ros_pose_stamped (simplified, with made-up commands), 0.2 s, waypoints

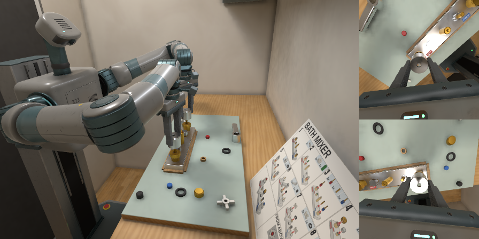R 494 -17 148, 0 0 -100, -26 -97 0, 51. L 483 240 148, 0 0 -100, -58 -81 0, 51. Base. Camera 713 -698 556, -25 87 -42, 97 25 -5
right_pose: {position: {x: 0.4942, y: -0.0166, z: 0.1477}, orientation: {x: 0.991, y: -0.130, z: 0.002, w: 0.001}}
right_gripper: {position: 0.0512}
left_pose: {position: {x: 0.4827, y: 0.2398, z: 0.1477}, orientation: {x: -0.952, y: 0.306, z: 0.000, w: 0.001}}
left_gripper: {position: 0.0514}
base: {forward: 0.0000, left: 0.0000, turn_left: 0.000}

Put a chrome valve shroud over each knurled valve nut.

right_pose: {position: {x: 0.4934, y: -0.0160, z: 0.1208}, orientation: {x: 0.992, y: -0.130, z: 0.002, w: 0.000}}
right_gripper: {position: 0.0452}
left_pose: {position: {x: 0.4830, y: 0.2396, z: 0.1215}, orientation: {x: -0.952, y: 0.306, z: 0.000, w: 0.000}}
left_gripper: {position: 0.0454}
